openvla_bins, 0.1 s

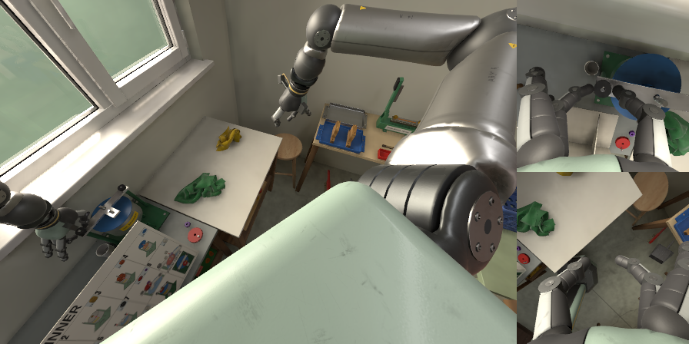R 98 -196 653, -14 35 93, 85 -45 29, 37, tips 0 -28 145, 23 102 129, 0 26 146, -23 102 129. L -628 205 602, -27 50 82, 25 -79 56, 28, tips 0 24 144, 23 -87 141, 0 -21 145, -23 -84 142. Base. Camera 831, 0 -55 -84

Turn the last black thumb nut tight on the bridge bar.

128 128 128 128 128 128 75 128 128 128 128 128 128 128 128 128 128 128 128 128 128 128 128 128 127 57 128 128 128 128 127 127 128 128 128 128 125 126 128 128 128
